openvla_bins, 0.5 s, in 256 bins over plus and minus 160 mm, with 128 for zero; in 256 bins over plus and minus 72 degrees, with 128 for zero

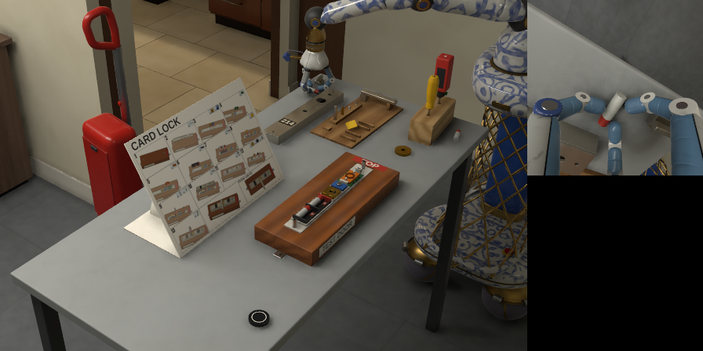R 163 -283 2452, -1 83 56, 60 -45 66, 28, tips 0 -22 133, 19 11 133, -19 11 132. Base. Camera 1151, 0 -83 -56

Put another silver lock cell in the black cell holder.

128 128 128 128 128 128 25 128 135 128 123 124 128 133 125 128 128 128 128
